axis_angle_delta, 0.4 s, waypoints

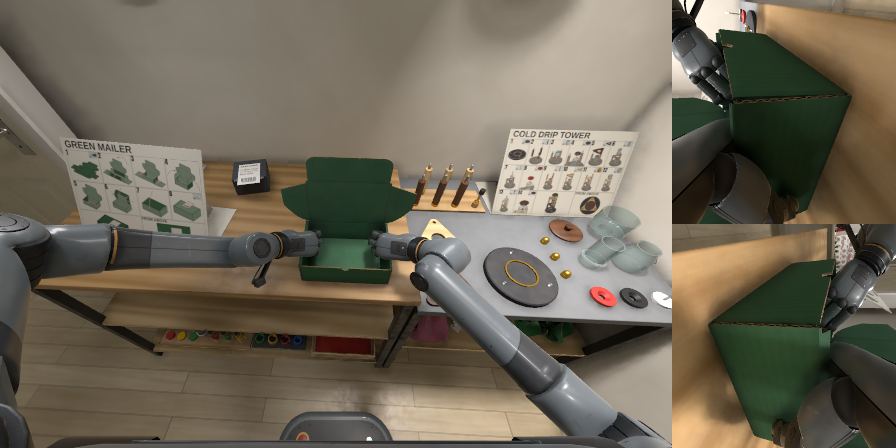R 568 -144 844, 74 -7 -67, 9 100 0, 9, tips 14 37 121, 25 63 123, 6 62 123, -14 62 121. L 583 86 835, 74 4 -67, -1 100 5, 6, tips 15 -36 123, 25 -59 124, 6 -59 124, -14 -58 122. Base. Head 0 49. Camera 126 0 1435, 66 0 -75, 0 -100 0

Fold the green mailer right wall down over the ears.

right position: 0.0 -0.2 -0.9; rotation: -0.41 0.91 -0.07 0.8; gripper: 0.0; thumb: 0.6 2.6 -1.1; index: -0.1 -1.5 -0.5; middle: 0.0 -0.9 -0.2; ring: 0.0 -0.3 0.0
left position: 0.0 -0.1 -0.3; rotation: -0.16 -0.56 -0.82 0.9; gripper: 0.1; thumb: 0.2 -1.7 -0.6; index: 0.0 0.7 -0.2; middle: 0.0 0.5 -0.2; ring: 0.0 0.4 -0.1
head: -0.4 0.0
